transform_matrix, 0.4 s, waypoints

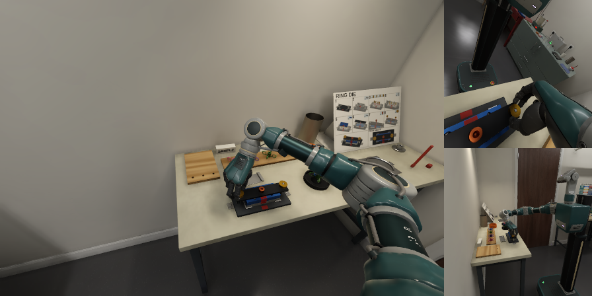R 481 -150 74, -1 0 -100, -65 76 1, 28, tips 15 25 124, 24 68 125, 6 68 125, -10 40 66, -22 39 59. Base. Head -11 38. Camera 139 -21 552, 77 -15 -62, -19 -98 0
matrix: -0.759 -0.651 -0.013 0.481 -0.651 0.759 0.000 -0.150 0.010 0.008 -1.000 0.074; gripper: 0.028; thumb: 0.015 0.025 0.124; index: 0.024 0.068 0.125; middle: 0.006 0.068 0.125; ring: -0.010 0.040 0.066; little: -0.022 0.039 0.059
base: 0.000 0.000 0.000
head: -0.195 0.662

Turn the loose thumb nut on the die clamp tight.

matrix: -0.848 -0.530 -0.014 0.481 -0.530 0.848 -0.010 -0.150 0.017 -0.001 -1.000 0.074; gripper: 0.007; thumb: 0.017 0.050 0.116; index: 0.022 0.056 0.121; middle: 0.006 0.056 0.120; ring: -0.010 0.041 0.063; little: -0.021 0.039 0.057
head: -0.193 0.662
